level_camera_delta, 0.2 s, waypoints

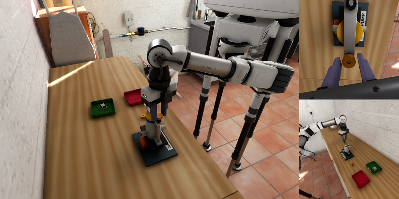R 22 421 477, 0 100 0, 79 0 62, 33. Base. Camera 1561, -1 60 80, 100 2 0

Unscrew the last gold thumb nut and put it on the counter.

R499500499500560500500 B500500500
